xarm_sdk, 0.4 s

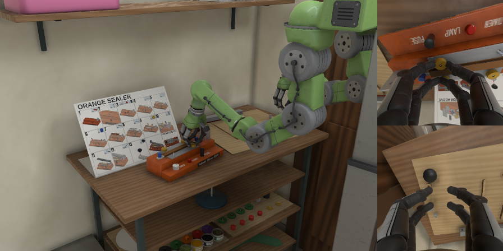R 422 -359 135, 0 0 -100, 43 90 0, 28, tips 18 -22 146, 18 22 146, -18 22 147, -18 -22 147. L 559 170 84, 29 -7 -96, 26 97 0, 17, tips 19 17 146, 18 -16 146, -18 -4 145, -18 4 145. Base. Camera -373 1157 716, 64 -67 -38, -73 -69 -1
right.set_servo_cartesian([421.8, -359.1, 134.6, 180.0, -0.2, 154.7])
right.set_gripper_position(189)
right.move_thumb(18.4, -21.7, 146.3)
right.move_index(18.4, 22.3, 146.4)
right.move_middle(-18.4, 22.0, 146.8)
right.move_ring(-18.4, -22.0, 146.6)
left.set_servo_cartesian([558.6, 169.9, 84.1, 179.8, 17.1, 165.1])
left.set_gripper_position(113)
left.move_thumb(18.6, 16.8, 146.0)
left.move_index(18.4, -16.0, 146.1)
left.move_middle(-18.4, -4.4, 145.2)
left.move_ring(-18.4, 4.5, 145.3)
base.move(0.0, 0.0, 0.0)

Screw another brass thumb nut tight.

right.set_servo_cartesian([421.7, -359.2, 134.6, 179.9, -0.2, 154.7])
right.move_thumb(18.4, -22.0, 146.2)
right.move_index(18.4, 22.4, 146.1)
right.move_middle(-18.4, 22.7, 147.0)
right.move_ring(-18.4, -22.0, 146.7)
left.set_servo_cartesian([556.0, 164.9, 85.4, 180.0, 16.8, 145.4])
left.set_gripper_position(14)
left.move_thumb(18.3, -17.1, 126.0)
left.move_index(18.4, 30.8, 112.2)
left.move_middle(-18.4, 37.5, 109.3)
left.move_ring(-18.4, -38.3, 109.4)
base.move(-0.2, -0.1, 0.0)
